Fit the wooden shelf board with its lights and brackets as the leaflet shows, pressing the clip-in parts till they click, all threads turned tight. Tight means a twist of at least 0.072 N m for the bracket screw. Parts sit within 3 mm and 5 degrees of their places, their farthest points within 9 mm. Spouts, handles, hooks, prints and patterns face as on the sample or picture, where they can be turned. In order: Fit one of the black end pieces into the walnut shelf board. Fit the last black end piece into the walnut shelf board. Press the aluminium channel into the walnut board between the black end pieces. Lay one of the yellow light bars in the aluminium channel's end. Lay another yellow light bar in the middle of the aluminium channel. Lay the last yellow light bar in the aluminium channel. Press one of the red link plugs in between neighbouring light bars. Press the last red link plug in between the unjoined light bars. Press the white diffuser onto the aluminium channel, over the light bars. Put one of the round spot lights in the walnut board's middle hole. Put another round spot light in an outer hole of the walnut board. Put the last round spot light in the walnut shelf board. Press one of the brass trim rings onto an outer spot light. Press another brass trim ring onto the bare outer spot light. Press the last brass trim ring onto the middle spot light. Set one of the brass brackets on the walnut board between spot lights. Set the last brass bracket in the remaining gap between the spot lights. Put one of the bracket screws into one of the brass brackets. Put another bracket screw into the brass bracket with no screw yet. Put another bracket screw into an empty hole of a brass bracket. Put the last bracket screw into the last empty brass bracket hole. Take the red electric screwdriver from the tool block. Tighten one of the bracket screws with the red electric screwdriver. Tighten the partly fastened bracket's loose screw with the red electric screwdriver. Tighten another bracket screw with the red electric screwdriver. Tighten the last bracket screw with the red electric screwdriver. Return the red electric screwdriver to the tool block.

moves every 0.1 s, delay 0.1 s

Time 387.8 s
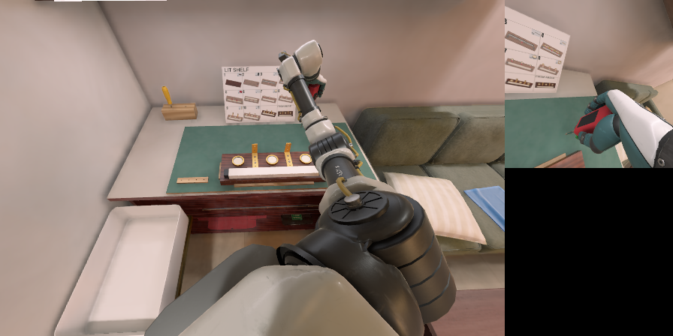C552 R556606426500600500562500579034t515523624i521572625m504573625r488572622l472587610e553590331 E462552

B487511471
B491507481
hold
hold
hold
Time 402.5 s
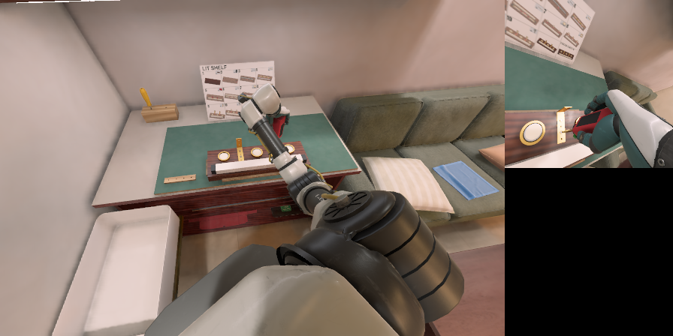C552 R523627402508600496544500590034t518523624i522571625m503572625r487570621l472587610e540613317 E462552

R500509498498502500500
R499498500500500500500t507543482
Rt512545481i498482495m501488496r500493499
Rt515546480i498484495r500493499
hold
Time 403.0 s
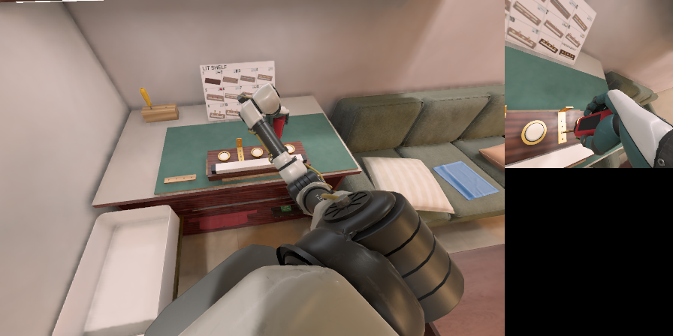C552 R523627402508600496543500590034t509520624i522567624m504571625r488573621l472588610e540613316 E462552

Rt516547480l499501500
R500498498500501499500
R500497497500495499500t517547479l499500500
R499495497500490500500
R499495497501486500500
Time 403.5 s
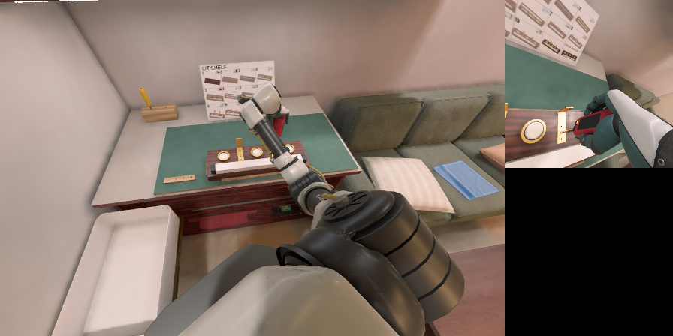C552 R523627401509600496535501593035t513521624i523569625m505572625r488573622l471588610e543613315 E462552

R499494497501485500500t515546479i497480494m499487496l501499500
R498494496500485500500
R498494497500485500500t511543480i498477493r500493498
R498494497500485500500t508542480i499475492l500499500
R498494496500485500500
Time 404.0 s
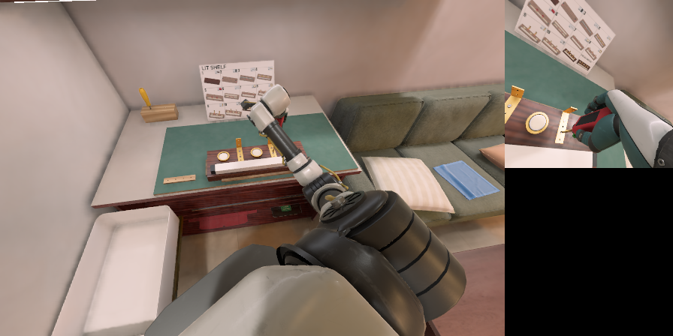C552 R522626400509600498509501600033t523524624i522572626m502572625r487568621l472587610e553612313 E462552

R498494496500485500500
R499493496500486500500t501541481i498474491r500497500l500499500
Rt498540482i499473491
R499494497500497500500
Rt495539483m502489496r500497500
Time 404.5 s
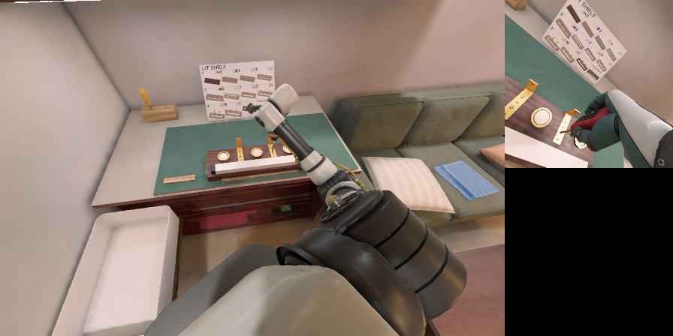C552 R522625400510600501491500600028t528528623i522570625m502571625r487565621l472585610e560609314 E462552

Rt493536484i498476492m503486495
Rt492535484m503485494r501495499
hold
Rt492535484r501496499
R501498499t491535483m503484494
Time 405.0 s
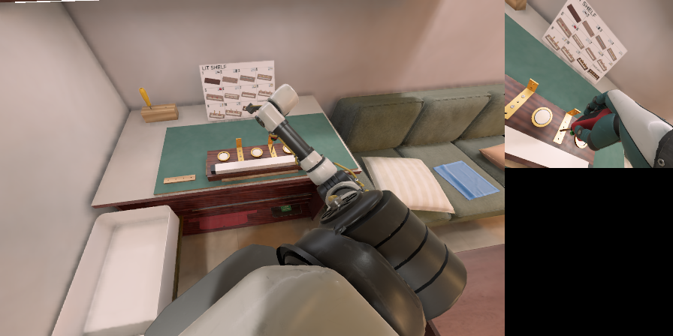C552 R522625400510600500491501600027t527528623i523569625m501572626r487566621l472585610e560609314 E462552

hold
Rt490535483i498478492
hold
Rt491537483i498479493r501493498
hold
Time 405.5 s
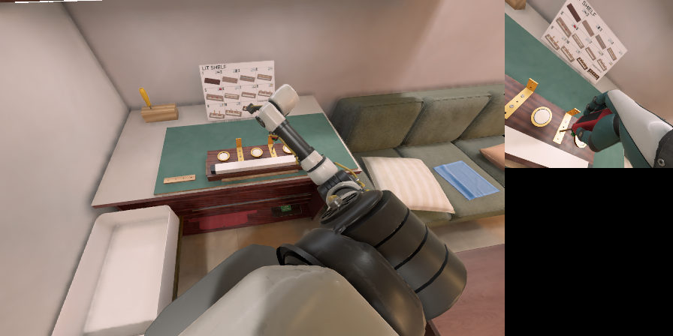C552 R522626400510600500491501600029t521527623i523567625m502573626r487569622l472585610e561609314 E462552

R497489498i497482493r502491497l500499500
R493477498500502500500
R481473498500506499500
R464478496500511499500
R449486494500515498500
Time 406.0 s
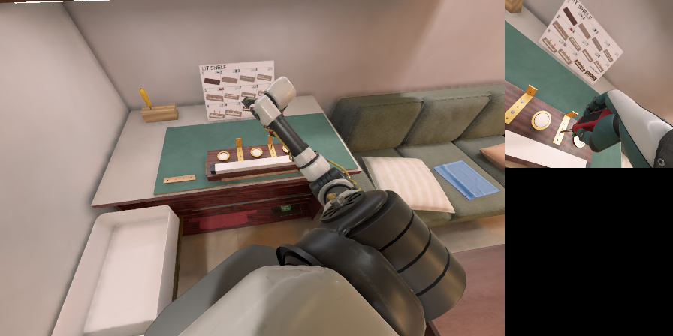C552 R518619400510600500496501600029t519526624i523566624m502574626r487569622l472584610e555609316 E462552

R439491493500519497500
R436496493500520497500t494537483i498483494m503482493
R440501493500518497500
R452506494500514497500
R470510495500509498500
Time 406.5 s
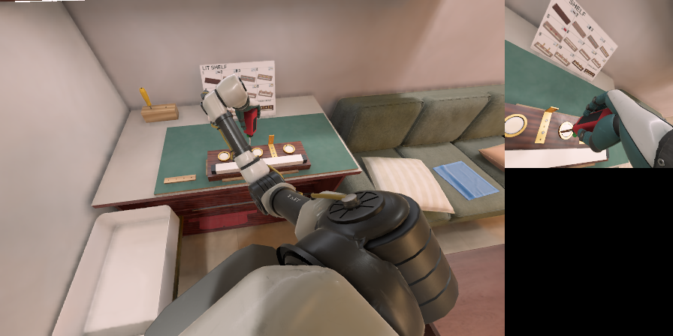C552 R490618397513599496527501596029t518526624i523566624m502574626r487570622l472584610e507610313 E462552

R486511497500505499500
R496506498
hold
hold
hold
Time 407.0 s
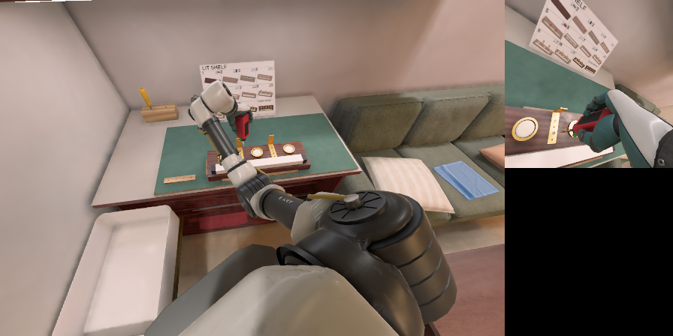C552 R486622397514599495531501595029t518526624i523566624m502574626r487570622l472584610e503610312 E462552

hold
hold
R499497498
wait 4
Rt495537483i497484494m504481492r502490497
hold
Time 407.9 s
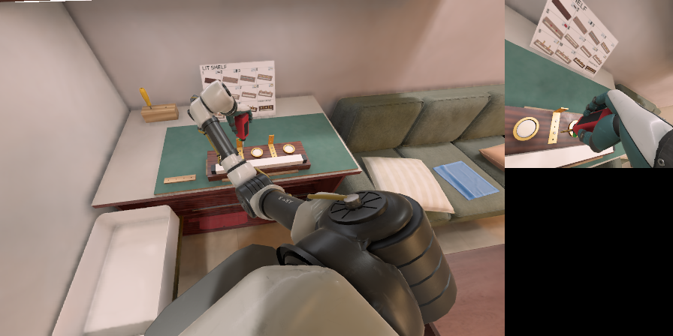C552 R486622396514599495531501595029t518526624i523566624m502574626r487570622l472584610e503610312 E462552

hold
R494501496502503500500
R489505494503505500500
R489507494502505500500i497485495m502481493r501490497l500499500
R495505496
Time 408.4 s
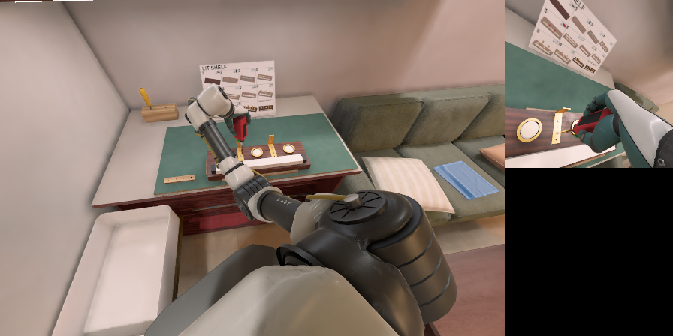C552 R483624396513599497535498594029t515525624i523565624m503574626r487572622l472584610e501611310 E462552

R500503498500502500500
R501502499t499538484
R501503498499501499500
R500506497
R500509496498501499500
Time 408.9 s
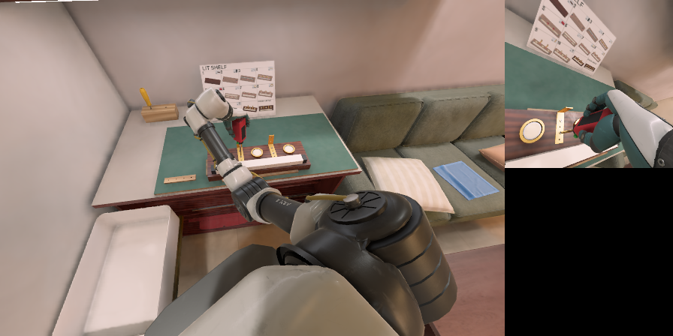C552 R483626396513599497538498593030t515525624i522565624m503574626r487572622l472583610e501611310 E462552

R501512497
hold
R501512497498501499500t505540482i498483494m501485495r501494499
hold
R501512497497501499500
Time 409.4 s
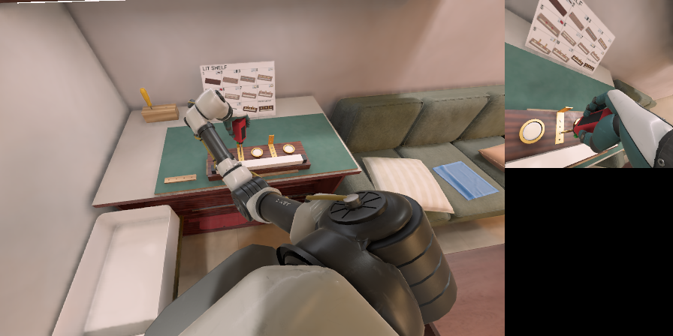C552 R483626396514599497539498592029t518526623i523565624m502574625r487571621l472583610e501611311 E462552

hold
R500512497498501499500
hold
R500512496498501500500
hold
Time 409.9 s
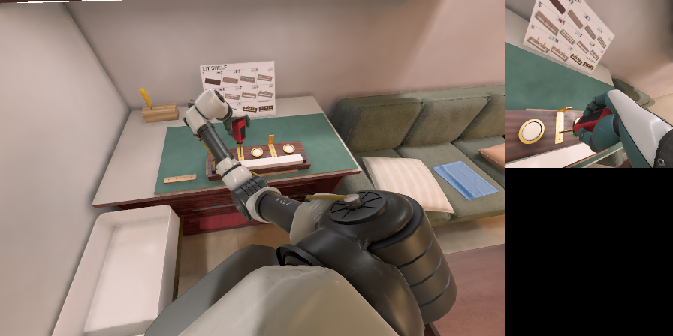C552 R483626396514599496540498592028t519527623i523565624m501575625r487571621l472583610e500610311 E462552

hold
R500512497498501499500
hold
hold
R500512497498501500500
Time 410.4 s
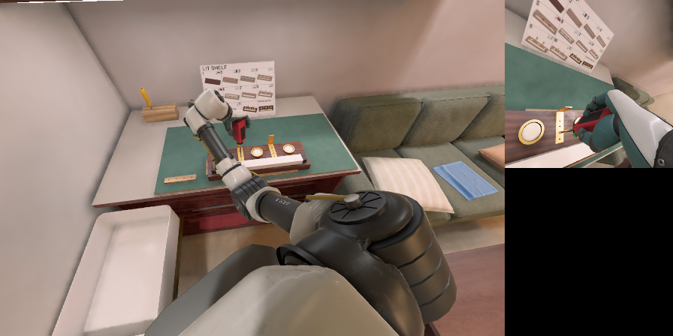C552 R483626396514599496542498591028t519527623i523565624m501575625r487571621l472583610e500610311 E462552

hold
hold
R500512497498501499500
hold
hold
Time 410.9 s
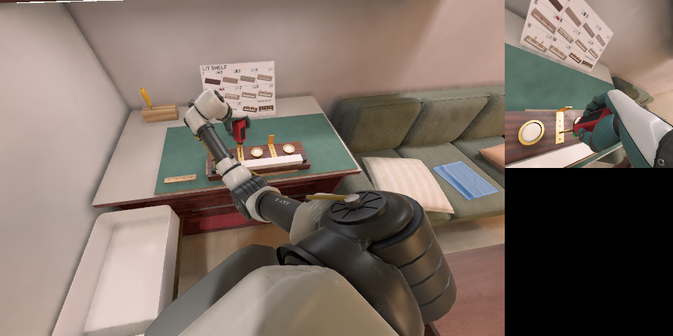C552 R483627397514599496543498590028t519527623i523565624m501575625r487571621l472583610e500610311 E462552

R500511497498501500500
hold
R500511497498501500500
R500511496498501499500
hold
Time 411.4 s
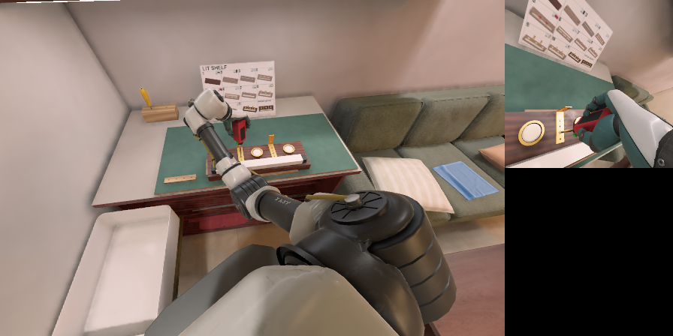C552 R483627397513599495544499590028t519527623i523565624m501575625r487571621l472583610e500610311 E462552

hold
R499498500500500500500
hold
hold
Ri497487495r501493499
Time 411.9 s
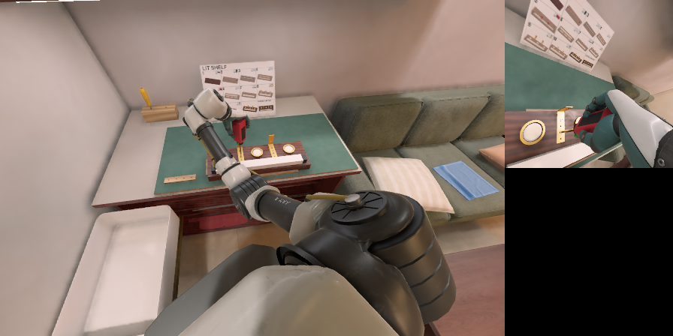C552 R482627396513599494543499590029t513524624i523561624m502574625r487573622l472584609e500609311 E462552

Rt509542481i498489496m502485496
hold
R501498498501498499500
R500496497501492499500
R500495496501487499500t509542480l500498500
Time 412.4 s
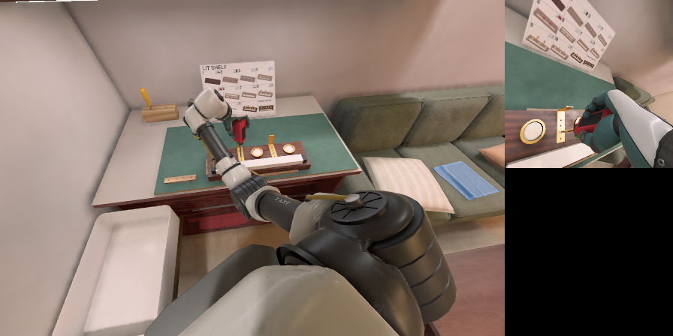C552 R483627396513599494540500591029t514525624i523562624m502575626r487573622l472584610e500610310 E462552

R499495496501485499500
R499494496501485499500t506539481i497485494r501493498
R498494496501484500500t504538482m503483494r501493498l501499500
R499494495501484500500
R499494495501483500500t501536483i497482493l500499500
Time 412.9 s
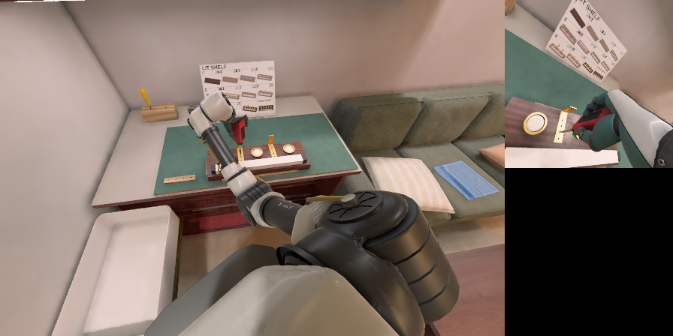C552 R482626394515599499513499599027t522529623i523566625m502575626r487571621l473582610e505615306 E462552

R499495495500484499500
R500497495500484499500t498535483l500499500
R500498496500488500500
R500498497500493500500
Rt497536483l500499500
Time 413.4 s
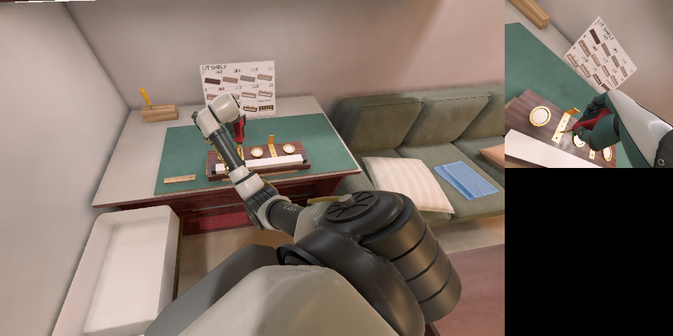C552 R482626393515599503491498600027t522529623i523566625m502575626r487570621l472581610e509617306 E462552

hold
hold
R500485500500502500500
R501474504500505501500t496535483m503483494l500499500
R502471513501515501500
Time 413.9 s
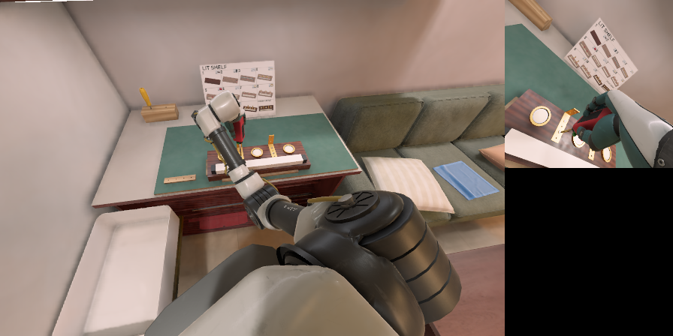C552 R482622394515599503493499600027t521529623i523566625m501575626r487571621l472580610e508615308 E462552

R504481520501523501500
R504492523502526501500
R505501521502523501500t496536483l500498500
R503508514501516501500
R502510507501509501500
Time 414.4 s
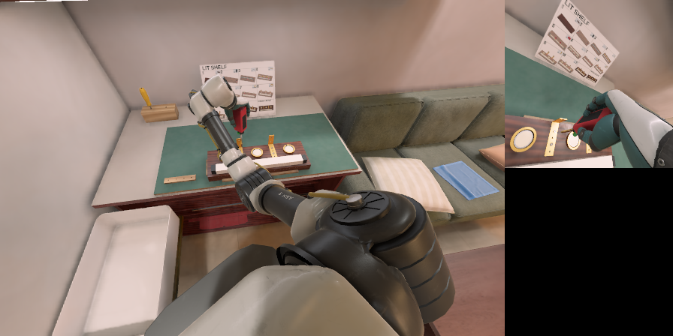C552 R484619403513599499526497596027t520528623i523565625m501576626r487572621l472578609e503608314 E462552

R501507501m503482494l500498500
hold
R500498498
Rt497536483l501498500
hold
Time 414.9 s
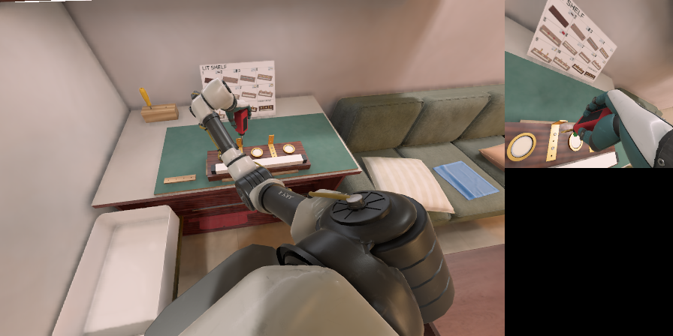C552 R484622404512599499531497595027t519528623i523565625m501576626r487572621l472576609e503607315 E462552

hold
hold
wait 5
R493501497499503499500t496536483l499499500
R488504495499506499500
R489506496499505499500
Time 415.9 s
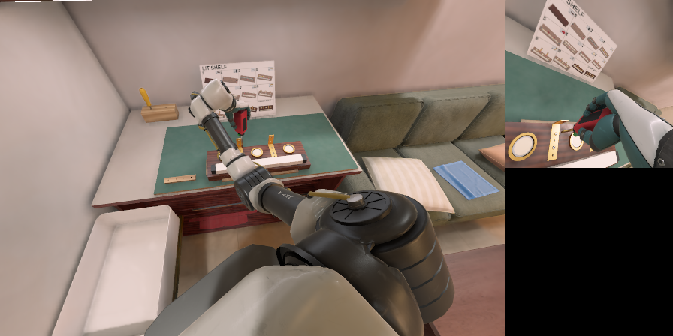C552 R482623404513599498534498594028t517528623i522565624m501576626r487573622l472574609e500606315 E462552

R495504497500503499500i498483494l500498500
R500502499
R500502498500501500500
R500503498i498484494l501498500
R500506498499501500500
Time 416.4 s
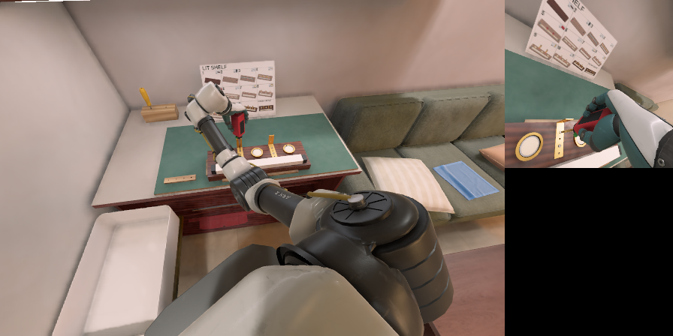C552 R481626404513599497537498593027t517528623i523564624m501576626r487573622l472572609e499606314 E462552

R501509497498501499500
R501512497
R501512497498501499500
R501512497
Rt503537482m503483495r501494499l500498500
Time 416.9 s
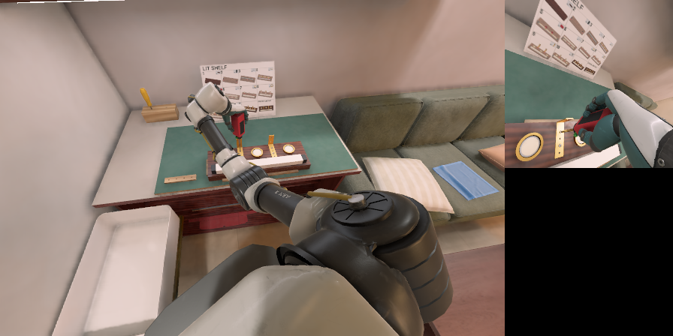C552 R481626405513599497539498592027t517528623i523563624m502576626r487572621l472571609e499605316 E462552

R501512497498501500500
hold
Rl500497499
R500512497498501499500
hold
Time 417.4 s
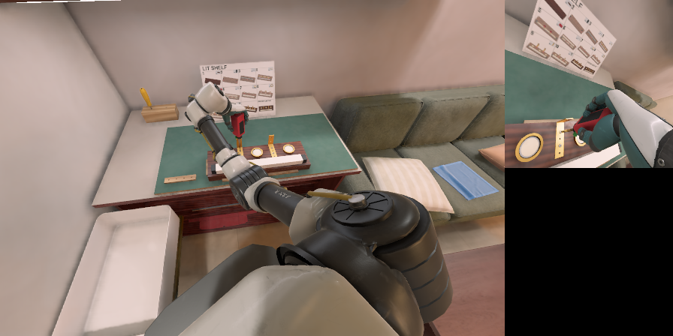C552 R481626405513599497540498592027t519528623i523564624m501576626r487572621l472568609e499605316 E462552

R500512496498501500500
R501512496498501500500
hold
R500512497498501500500
R500512497498501500500
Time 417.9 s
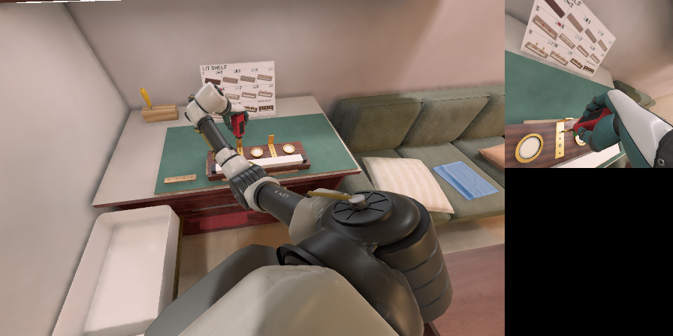C552 R481626405513599496541498591027t520529623i523564624m501576626r487572621l472568609e499605316 E462552

hold
R500512496498501499500
hold
R500512496498501500500
R501512497498501500500
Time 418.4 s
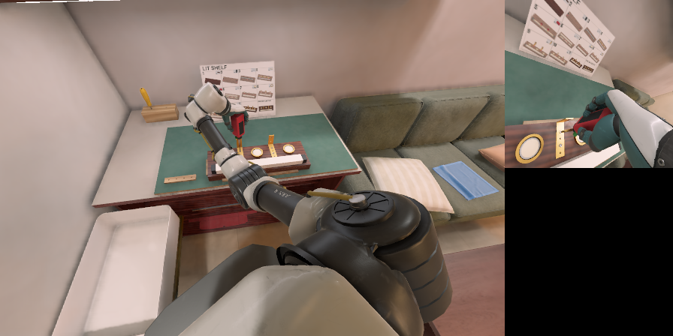C552 R481627405514599496543498590027t520529623i523564624m501576626r487572621l472568609e499604316 E462552

hold
R500512496498501500500
hold
R500511496498501500500
R500511497498501499500
